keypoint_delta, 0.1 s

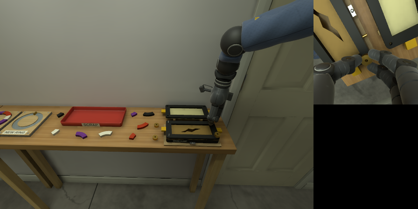R 259 466 539, 0 100 -1, 54 1 84, 10, tips 0 -19 176, 15 14 178, -15 14 178. Base. Head 2 35. Camera 1414, 0 58 82, 100 0 0

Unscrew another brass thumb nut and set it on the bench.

R500500500505500509494500491t500510497i500492497m500491496 B500500500 E500500
